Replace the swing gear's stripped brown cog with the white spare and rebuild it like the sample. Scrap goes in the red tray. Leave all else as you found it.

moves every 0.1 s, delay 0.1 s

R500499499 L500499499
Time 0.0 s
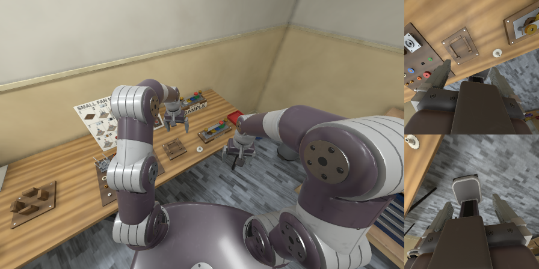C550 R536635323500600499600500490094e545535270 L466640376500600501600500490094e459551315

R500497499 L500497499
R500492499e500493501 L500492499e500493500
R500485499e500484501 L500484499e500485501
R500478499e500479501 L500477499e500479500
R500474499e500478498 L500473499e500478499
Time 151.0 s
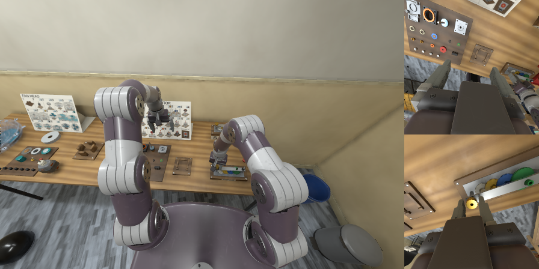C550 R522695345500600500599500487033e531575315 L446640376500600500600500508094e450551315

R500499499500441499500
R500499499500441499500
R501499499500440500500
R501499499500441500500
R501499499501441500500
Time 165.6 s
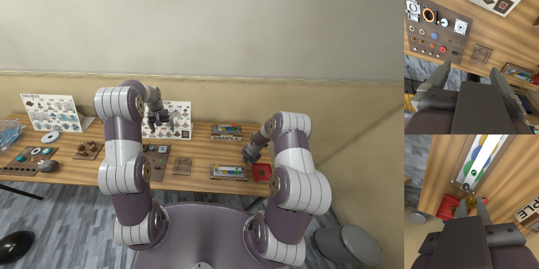C550 R566687346501600501435500576024e560570313 L446640376500600500600500508094e450551315

R494516491499490501500
R499517498
R500512499
R500505498
R499501499
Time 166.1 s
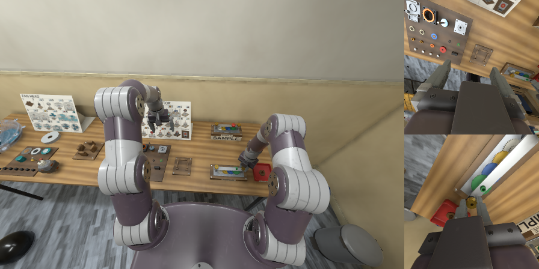C550 R563694342500600500426500567024e558573314 L446640376500600500600500508094e450551314

hold
hold
R499500499500523500500
R499500499500547500500
R499500499500556500500
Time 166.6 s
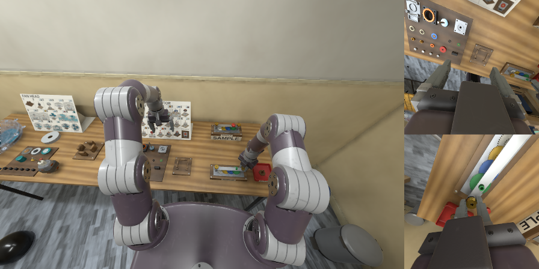C550 R563694343500600500443500582024e558573314 L446640376500600500600500508094e450551315

R499500499500557501500
R499500499501557501500
R499500499500557500500
R499500499500557500500
R499500499501557501500
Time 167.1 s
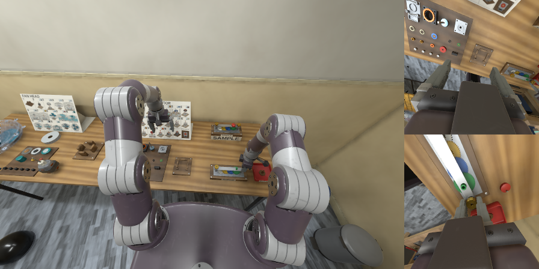C550 R563694342501600500542500591024e558573314 L446640376500600500600500508094e450551315

R499500499501558501500
R499500499500557501500
R499500499500557501500
R499500499500557500500
R499500500500557501500
